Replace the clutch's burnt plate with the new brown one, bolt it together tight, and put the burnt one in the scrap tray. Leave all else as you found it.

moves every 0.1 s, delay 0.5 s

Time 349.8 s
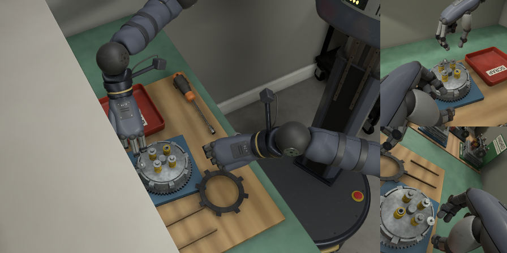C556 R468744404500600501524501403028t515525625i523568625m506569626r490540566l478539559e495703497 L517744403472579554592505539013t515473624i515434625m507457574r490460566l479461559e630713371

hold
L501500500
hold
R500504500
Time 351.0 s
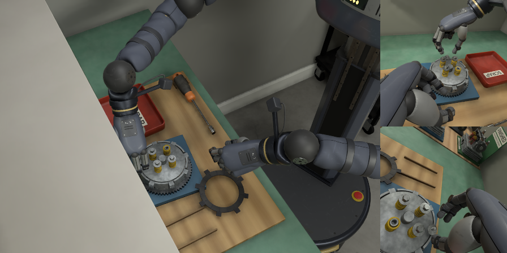C556 R469753399500600500519500402028t515525625i523568625m506569626r490540566l478539559e498707492 L519744402470573561590500544013t515473624i515434625m507457574r490460566l479461559e636716372

R500507500
hold
hold
R500501501t500505500i501497501m500495500
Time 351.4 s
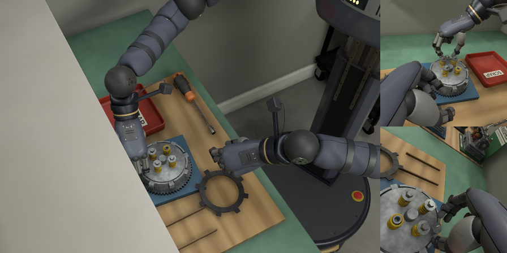C556 R469757399500600500519500402028t515525625i523568625m506569626r490540566l478539559e499708492 L519744402470573561590500544013t515473624i515434625m507457574r490460566l479461559e636716372

Rt500506500i501496501m500494500
Ri500495500m500494500
Rt500505500i500493500m500494500
Rt500505500i500493500m500494500
Rt500503500i500493500m500494500
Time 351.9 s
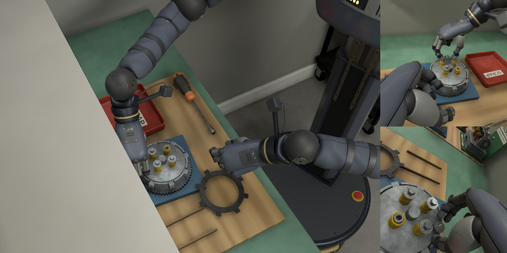C556 R469759399500600500519501402028t515525625i523568625m506569626r490540566l478539559e499709491 L519744402470573561590500544013t515473624i515434625m507457574r490460566l479461559e636716372

Rt500504499i499497499m500498499
Rt501509497i499496498m500498498r500500498l501500498
Rt501510497r500500497
Rt501511497i499494498m500495498r500500497l501500497
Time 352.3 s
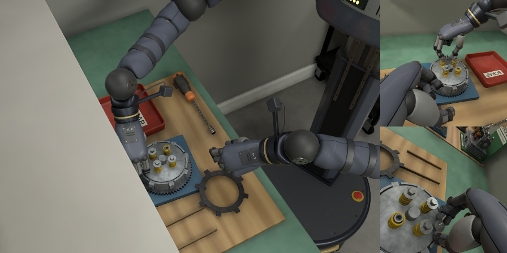C556 R469759399500600500519500402017t515531625i524564626m506562626r490540566l478539559e499709491 L519744402470573561590500544013t515473624i515434625m507457574r490460566l479461559e636716372

Rr500500497
Rr500500497l500500498
Rr500500497l500500498
hold
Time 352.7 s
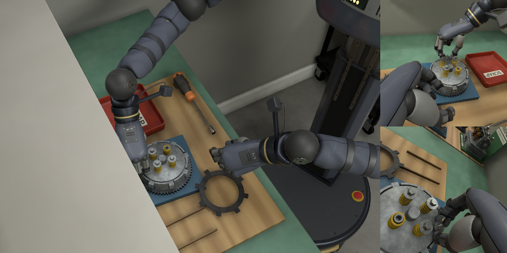C556 R469759399500600500519500402014t515531625i524561626m507560626r490540566l479539559e499709491 L519744402470573561590500544013t515473624i515434625m507457574r490460566l479461559e636716372

Rr500501498l500501498
hold
hold
R500499500r499501498l500501499
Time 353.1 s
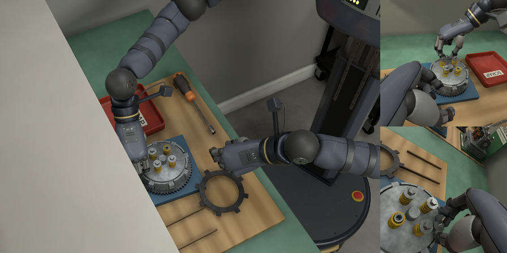C556 R469759399500600500519500402013t515532625i524561626m507559626r490540562l479539556e499709491 L519744402470573561590500544013t515473624i515434625m507457574r490460566l479461559e636716372

R500497500
R500495500
R500494500
hold
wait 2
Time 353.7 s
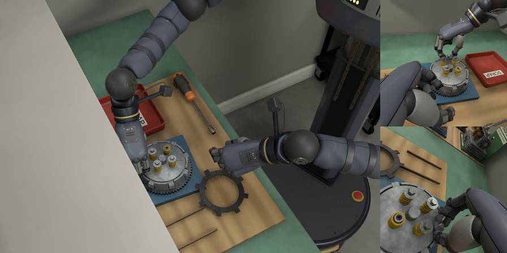C556 R469759399500600500519501402013t515532625i524561626m507559626r490541558l478541553e499709491 L519744402470573561590500544013t515473624i515434625m507457574r490460566l479461559e636716372

R500492500
R500484500t502510497r500501500
R500477500
R501475500500501499500
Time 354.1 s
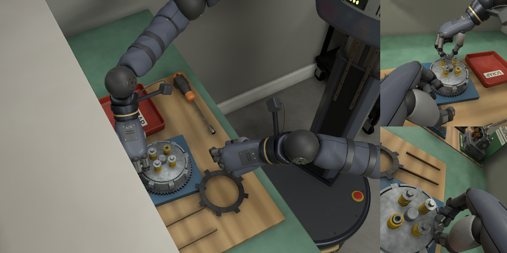C556 R469757399500600500519501402013t515532625i524561626m507559626r490541558l478541552e499708492 L519744402470573561590500544013t515473624i515434625m507457574r490460566l479461559e636716372

R504476503501504495500
R509480506503508490500
R514485510505513484500
R517490512507516480500
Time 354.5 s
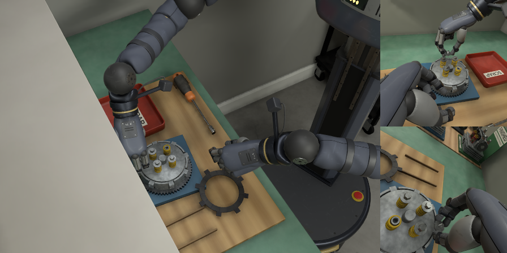C556 R469753399500600500519501402013t515532625i524561626m507559626r490542558l478541553e498707492 L519744402470573561590500544013t515473624i515434625m507457574r490460566l479461559e636716372

R518493514507517479500
R518493514507518479500
R519495513507518479500
R520497511507517479500
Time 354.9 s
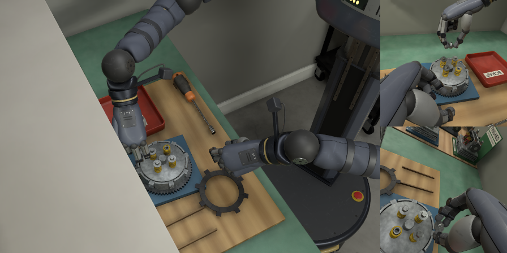C556 R472744401510599503511502401013t515532625i524561626m507559626r490542558l478541553e496705493 L519744402470573561590500544013t515473624i515434625m507457574r490460566l479461559e636716372

R516499509507517479500
R512500507507518479500
R510502506508518478500
R511503506508517478500
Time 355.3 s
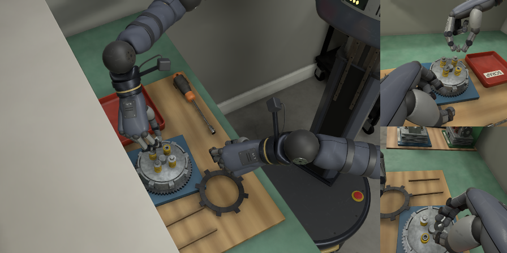C556 R481740407540591506487512402013t515532625i524561626m507559626r490542558l478541553e497706498 L519744402470573561590500544013t515473624i515434625m507457574r490460566l479461559e636716372

R511503506507517479500
R512503506507518479500
R512503505507518479500e508506515
R512504505507518479500
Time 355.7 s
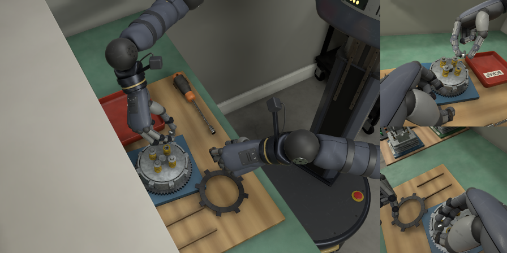C556 R488739410567574500469529409013t515532625i524561626m507559626r490542558l478541553e499708502 L519744402470573561590500544013t515473624i515434625m507457574r490460566l479461559e636716372

R512505506507518479500
R513505506507517479500
R514505505507517479500
R514504505507517479500
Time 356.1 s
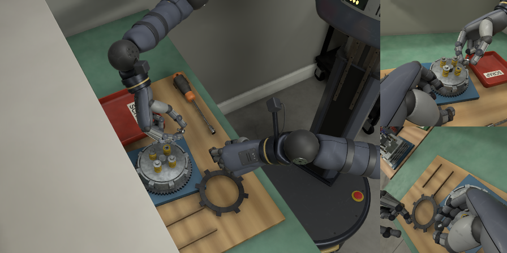C556 R494739412586550487459550423013t515532624i524561626m507559626r490542558l478541553e502712506 L519744402470573561590500544013t515473624i515434625m507457574r490460566l479461559e636716372

R514505505507518479500
R514506505507518479500
R514507504507518479500
R513508503507517479500
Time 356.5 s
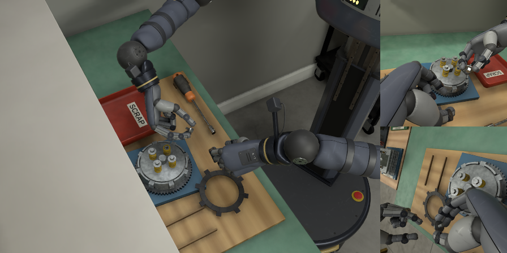C556 R499741414591525467460569440013t515532624i524561626m507559626r490542558l478541553e507715513 L519744402470573561590500544013t515473624i515434625m507457574r490460566l479461559e636716372

R513509502507517479500
R514509502507518479500
R514510502507518479500
R513511501507517480500
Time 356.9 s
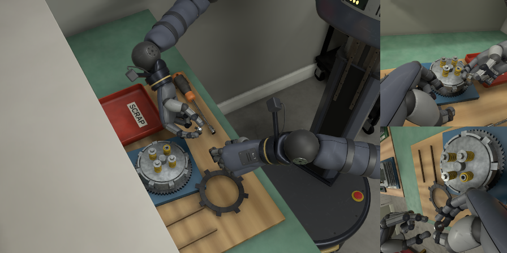C556 R505742415584502445471586458013t515532624i524561626m507559626r490542558l478541553e514718520 L519744402470573561590500544013t515473624i515434625m507457574r490460566l479461559e636716372

R511510500506515483500
R508508499505512486500
R505505499503506492500
R502501500501502497500
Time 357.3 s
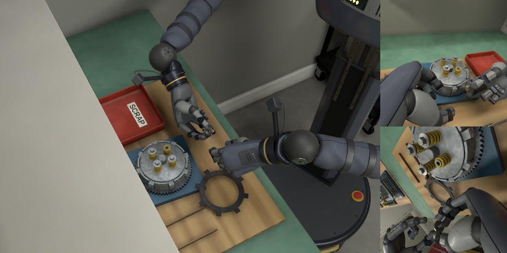C556 R510745415564486425490596473013t515532624i524561626m507559626r490542558l478541553e522721527 L519744402470573561590500544013t515473624i515434625m507457574r490460566l479461559e636716372

hold
hold
L497501504500499496500
L495502508500498491500
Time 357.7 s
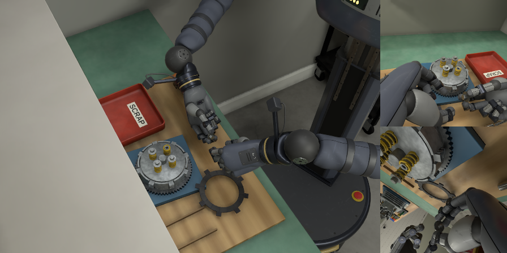C556 R513749415544479412508598481013t515532624i524561626m507559626r490542558l478541553e529724531 L519744402470573561590500544013t515473624i515434625m507457574r490460566l479461559e636716372

L493502510499498490500
L494503510499498492500
L495503509499498495500
L497502508
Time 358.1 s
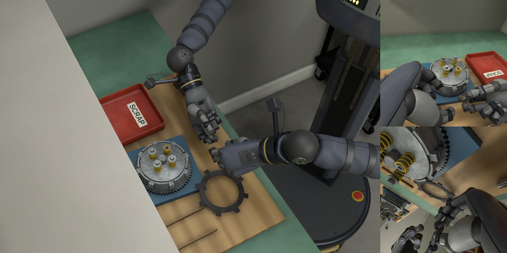C556 R513749415543479412509598481013t515532624i524561626m507559626r490542558l478541553e530724532 L519744402470573561590500544013t515473624i515434625m507457574r490460566l479461559e636716372

L497501507500500500500
L497502506
hold
hold
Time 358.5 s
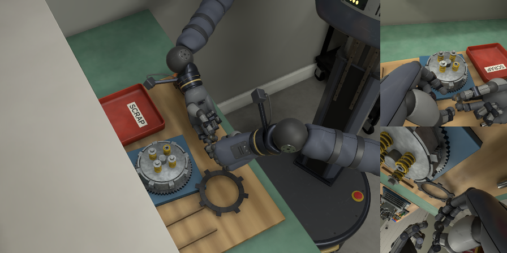C556 R513749415543479412509598481013t515532624i524561626m507559626r490542558l478541553e530724532 L517746406478577560588489547013t515473624i515434625m507457574r490460566l479461559e629715374

R500500500
hold
L500500501t500498500i500502500
Lt501497500i501503500
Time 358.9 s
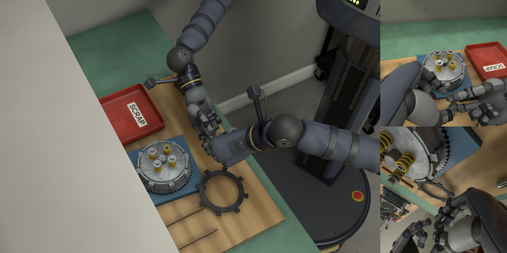C556 R513749415543479412509598481013t515532624i524561626m507559626r490542558l478541553e530724532 L516746409478577559587488547013t515473624i515434625m507457574r490460566l479461559e627716375

L499501502t500499500i500502500
L499501503t500497500i500503500
L499501503t500501500i499499500
Lt500497499i500503499r500500499
Lt500501500i500499500r500500501
hold
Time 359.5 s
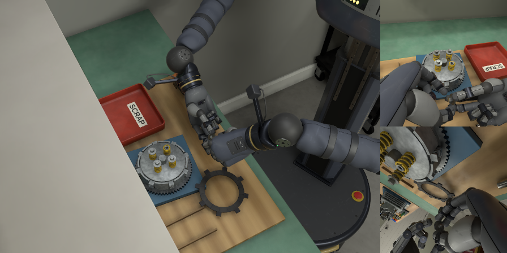C556 R513749415543479412509598481013t515532624i524561626m507559626r490542558l478541553e530724532 L515747409478577559587488547011t515471624i515435625m507457574r490460566l479461559e626716376

Lt500502501r500500501
hold
Lt500496499i500504499r500500499
Lt500498500i500501500
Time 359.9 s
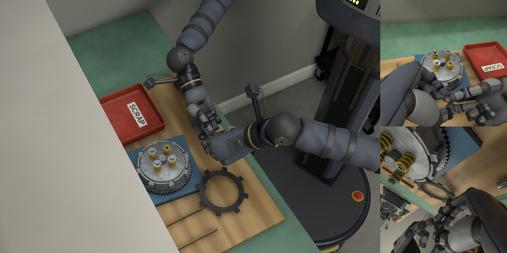C556 R513749415543479412509598481013t515532624i524561626m507559626r490542558l478541553e530724532 L515747410478577560587488547007t515469624i515437625m507457574r490460565l479461559e626716376

Lt500496499i500502499
Lt500499501i500500501
Lt500499500i500501500
Lt501495499i501505499m500500497r500500497l500500498
Lt500499500i500501500m499500500r500500501l500500501
Lt500496499i500504499m500500499r500500499l500500499
Lt500496499i500504499m500500497r500500497l501499498
Lr500500497
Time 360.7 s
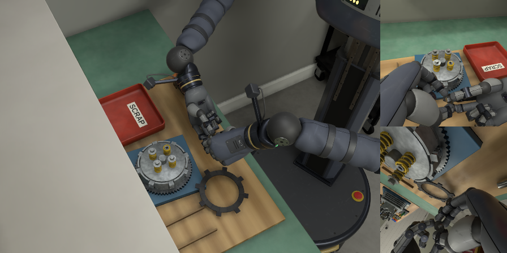C556 R513749415543479412509598481013t515532624i524561626m507559626r490542558l478541553e530724532 L515747410478577559587488547006t515468624i515438625m507457574r490460566l479461559e626716376

Lt500498499m500500497r500500497l501499498
Lm500500497r500500497l500500498
Ll500500498
Lt500497500m500499498r500499498l500500498
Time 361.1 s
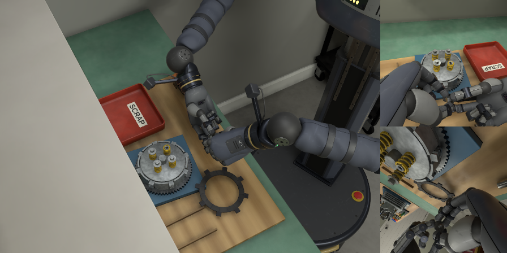C556 R513749415543479412509598481013t515532624i524561626m507559626r490542558l478541553e530724532 L515747410478577559587488547001t515464623i516441625m506457572r490460565l478461558e626716376

Lm500499498l500499498
hold
Li500504499r499499499
L500500500t500496499
Lm500500499
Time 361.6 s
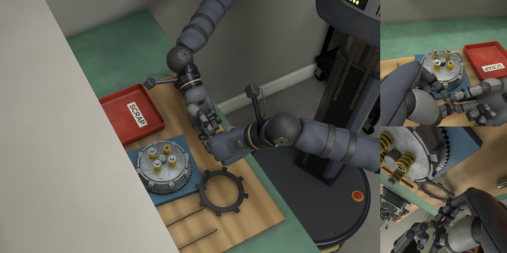C556 R513749415543479412509598481013t515532624i524561626m507559626r490542558l478541553e530724532 L515747410478577559587488547000t515464623i516441624m507456568r490460560l479460555e626716376

Li501505499r500499499
Lt500497499i500504499
Lt500499500i500501500r500500499
Lt500501500i500499500m500500501r500501501
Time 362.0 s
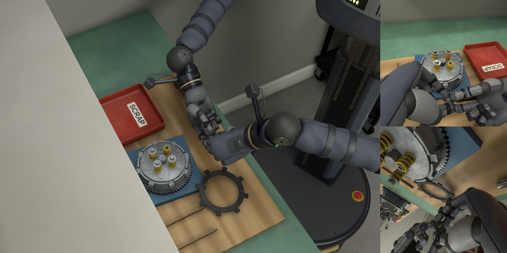C556 R513749415543479412509598481013t515532624i524561626m507559626r490542558l478541553e530724532 L515747410478577559587488547000t515463624i516441625m507455566r490459559l479459553e626716376

Lt500499500
L499501501t500500501m499501509r500502508l500502507
Lt501495499i501505499m499501507r500501506l501502505
Lt501494498i501506498m500500501r500500501l500500501
Rt502510498i499493498m499496499 Lm500500497l501499497
Li500506498r500500497
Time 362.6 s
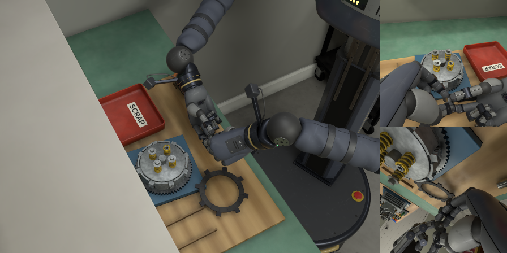C556 R513749415543479412509598481013t515532624i524561626m507559626r490542558l478541553e530724532 L515747410478577559587488547001t515464624i516441625m507455565r490458558l478459553e626716376

Lm500500497r500500497l500499498
Li501505499m500500497l500500498
Lt501494498m500500497r500499497l500499498
hold
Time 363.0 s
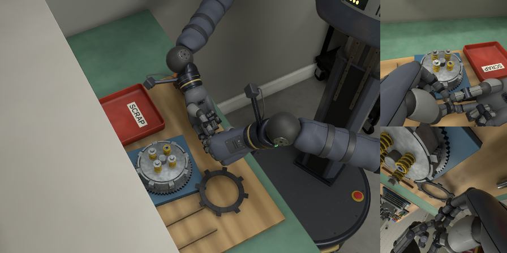C556 R513749415543479412509598481013t515532624i524561626m507559626r490542558l478541553e530724532 L515747410478577559587488547000t515463624i516441625m506456572r490460564l479461557e626716376

Lm500499498
hold
hold
Rt501505499i499496499m500498499
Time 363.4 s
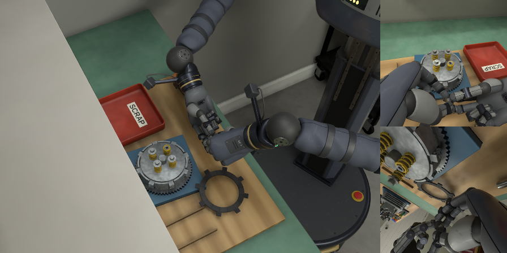C556 R513749415543479412509598481013t516532625i525561626m506559626r490542558l478541553e530724532 L515747410478577559587488547000t515463624i516442625m506456567r490459560l479459554e626716376

Rt499500500i500499500m500499500
Rt500499500i500502500m500502500
Rt500497500i500503500m500503500 Lr500499499
hold
hold
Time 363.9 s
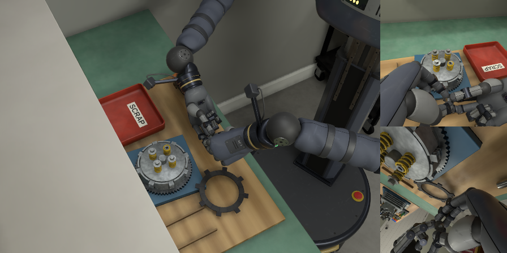C556 R513749415543479412509598481013t516532625i525561626m506559626r490542558l478541553e530724532 L515747410478577559587488547000t515463624i516442625m506455565r490459558l479459553e626716376

Rt500498500i500503500m500504500r500499502l500499502
Rt500499499i499502499r500498503l500499504
Ri499501499r501497504
Rr500499505l500500503
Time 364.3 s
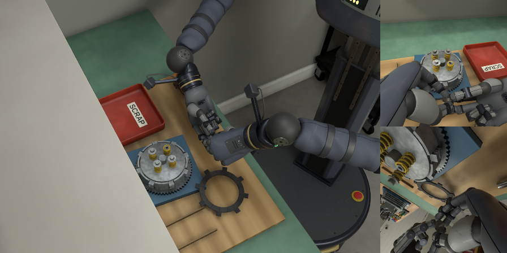C556 R513749415543479412509598481018t515530625i525564626m506561626r490542558l478541553e530724532 L515747411478577560587488547000t515463624i516442625m506455565r490458558l479459553e626716376

Rt500497500i500503500m500503499r500500504
Rr500501503l500500502
Rt500498500i500502500
Rr500500501l501500501
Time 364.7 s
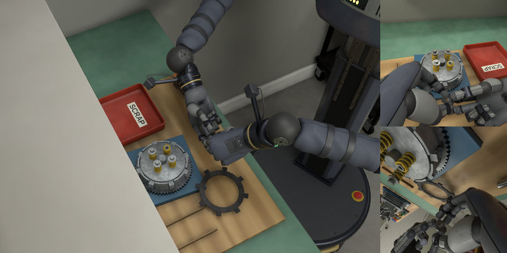C556 R513749415543479412509598481023t515528625i524566625m506565626r490541560l478540555e530724532 L515747411478577560587488547000t515463624i516442625m506455565r490458557l479459553e626716377

Rr500500501l501499501
hold
hold
R498501504
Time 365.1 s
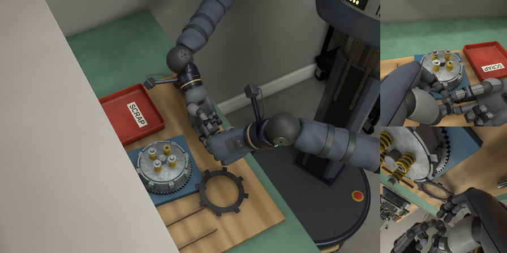C556 R513749415543479412509598481028t515525624i524568625m506568625r490540565l478540558e530724532 L515747411478577559587488547000t515463624i516442625m506455565r490458557l479459553e626716377

R496502508
R495503511
R495502512
R495502511
R496502509
R498502505
R499501502
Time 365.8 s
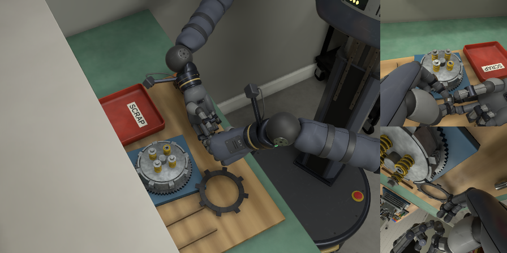C556 R512749416543479412509598481028t515525624i524568625m506568625r490540566l479539559e530723533 L515747411478577560587488547000t515463624i516442625m506455565r490458557l479459553e626716377

hold
hold
R498499505 L496497500495504501500
R495498512 L492495501489509502500
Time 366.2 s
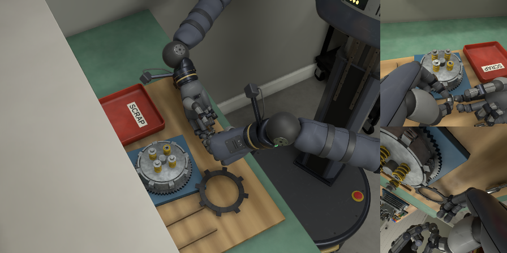C556 R510750421543479412509598481028t515525624i524568625m506568625r490540566l479539559e531722535 L515747411478577559587488547000t515463624i516442625m506455565r490458557l479459553e626716377

R491498519 L489493502484512502500
R488497523 L489493503482513502500t501495499i501506498
R487497525 L488492502481514503500
R489497525 L488493502481514503500
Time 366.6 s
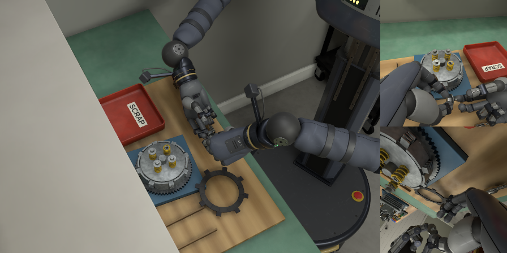C556 R510750421543479412509598481028t515525624i524568625m506568625r490540566l479539559e531722536 L515747411478578559587489547000t515463624i516442625m506455565r490458557l479459553e626716377

R491497521 L488493502481514503500
R494498515 L489493502481514503500
R496499508 L489494502482513503500
L489495502482513503500
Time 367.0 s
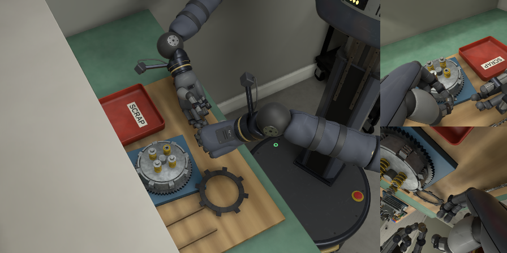C556 R506749430543479412509598481028t515525624i524568625m506568625r490540566l479539559e531719540 L510745410485589543595501532000t515463624i516442625m506455565r490458557l479459553e619712374

L488497502482514503500
L488498502481514503500
L487498502481514503500
L485499502482514503500
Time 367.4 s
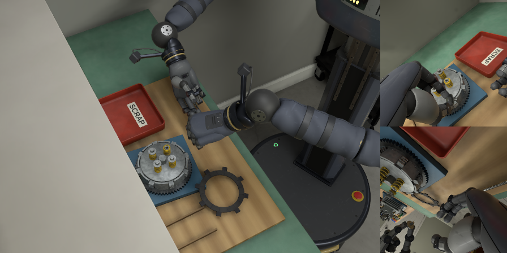C556 R502748438543479412509598481028t515525624i524568625m506568625r490540566l479539559e531716545 L505742410487597519599511510000t515464624i517442625m506455565r490458557l479459553e611705373

L484501502482514503500
L484503502482513503500
L484504502481513503500
L485505502482514503500
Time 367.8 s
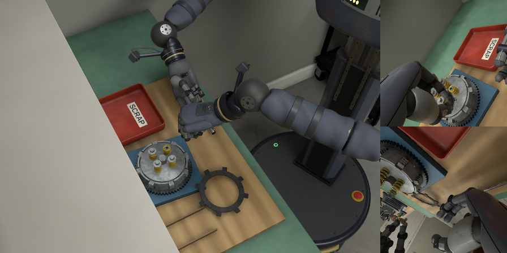C556 R502748438543479412509598481028t515525624i524568625m506568625r490540566l479539559e531716545 L500741410484599495598515486000t515464624i517442625m506455565r490458557l479459553e604699373

L486506501482514503500
L488507501484512503500
L492508500490507502500e495504509
L496510500496503501500e500510508
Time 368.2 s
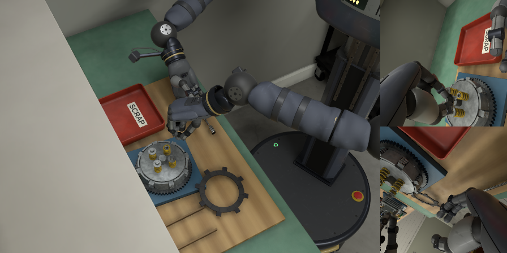C556 R502748438543479412509598481028t515525624i524568625m506568625r490540566l479539559e531716545 L493742410477593472592511463000t515463624i517442625m506455565r490458557l479459553e597694376

L499511500e502510506
L500510500
L500506500
hold
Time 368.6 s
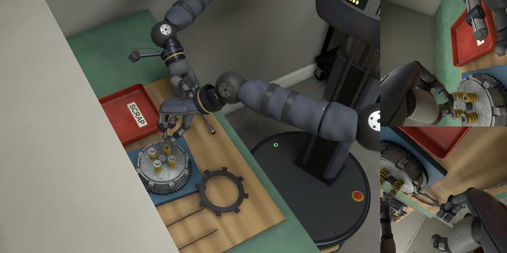C556 R502748438543479412509598481028t515525624i524568625m506568625r490540566l479539559e531716545 L487744410467583455583503445000t515463624i517442625m506455565r490458557l479459553e592690380

hold
hold
L501501500
L501502500
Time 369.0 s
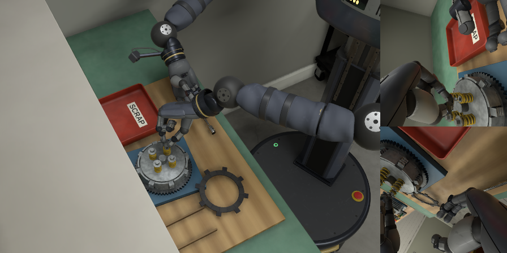C556 R502748438543479412509598481028t515525624i524568625m506568625r490540566l479539559e531716545 L486748410466582455583503444000t515463624i517442625m506455565r490458557l479459553e592694383

L501502500
L500502500
L500503500
hold
L501502500
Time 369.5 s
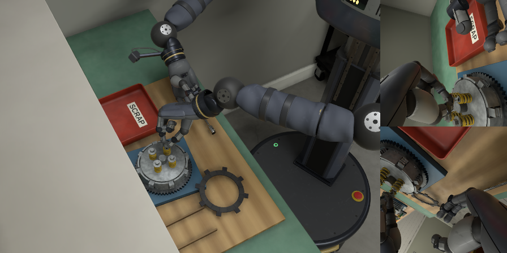C556 R502748438543479412509598481028t515525624i524568625m506568625r490540566l479539559e531716545 L486749410466582455583503444000t515463624i517442625m506455565r490458557l479459553e592694383

L500502500
hold
hold
hold
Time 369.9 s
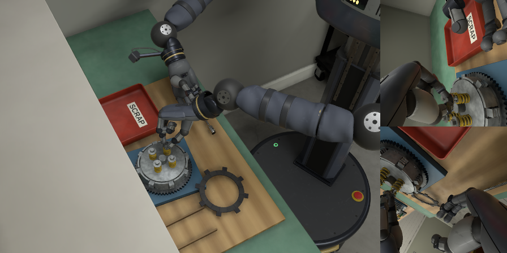C556 R502748438543479412509598481028t515525624i524568625m506568625r490540566l479539559e531716545 L486750410466582455583503444000t515463624i517442625m506455565r490458557l479459553e592695383

L501501500
hold
L501502500
hold
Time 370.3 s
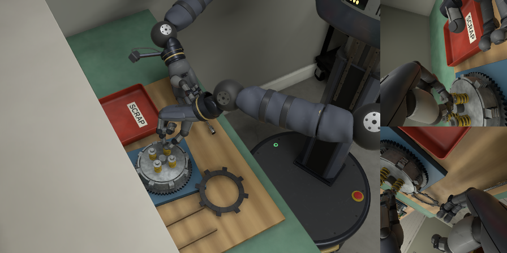C556 R502748438543479412509598481028t515525624i524568625m506568625r490540566l479539559e531716545 L486751410466582455583503444000t515463624i517442625m506455565r490458557l479459553e592695384

L500501500
hold
hold
Lt501498499i500503499
